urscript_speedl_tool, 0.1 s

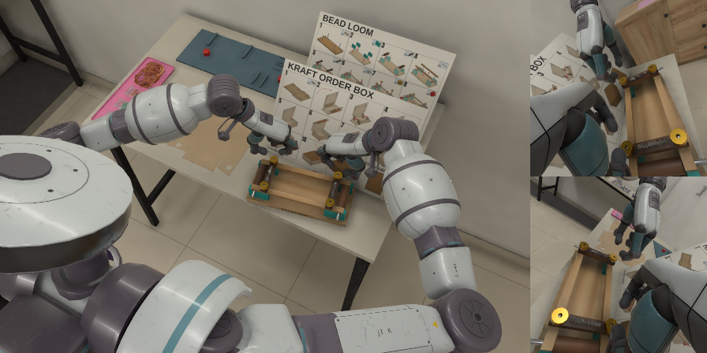R 153 1142 727, 0 100 0, -81 0 59, 15, tips 24 33 133, 26 84 135, 9 54 93. L -30 1144 791, 0 100 0, -100 0 2, 16, tips 24 -33 133, 26 -84 136, 9 -54 93. Base. Camera 2068, -4 85 53, 100 5 0

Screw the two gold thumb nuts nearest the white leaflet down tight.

speedl(in_tool([0.000, 0.000, 0.000, 0.00, 0.00, 0.00]), a=5) # right
rq_move(222) # right
set_thumb([0.000, 0.000, 0.000]) # right
set_index([0.000, 0.000, 0.000]) # right
set_middle([0.000, 0.000, 0.000]) # right
speedl(in_tool([0.000, 0.000, 0.000, 0.00, 0.00, 0.00]), a=5) # left
rq_move(221) # left
set_thumb([0.000, 0.000, 0.000]) # left
set_index([0.000, 0.000, 0.000]) # left
set_middle([0.000, 0.000, 0.000]) # left
set_base([0.000, 0.000, 0.00])
